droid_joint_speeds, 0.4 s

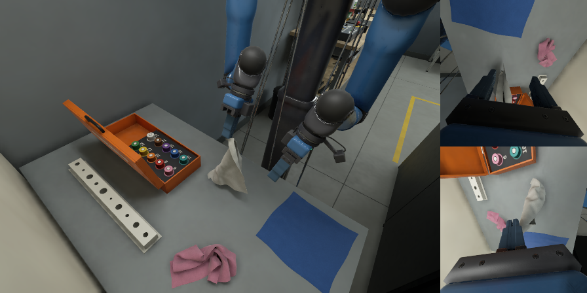R joints -44 -8 139 -17 -113 -55, 348 -45 271, 39 -1 -92, -92 1 -39, 1. L joints -5 -19 142 12 -105 -81, 347 146 240, 28 -23 -93, 96 1 29, 72. Torso joints 845. Base. Camera 772 252 701, -58 -44 -69, -63 77 4

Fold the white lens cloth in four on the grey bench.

[0.00, 0.00, 0.00, 0.00, 0.00, 0.00, 1.00, 0.38, 0.05, -0.34, 0.55, 0.02, -0.25, 0.11, 0.000, 0.000, 0.000, 0.000]
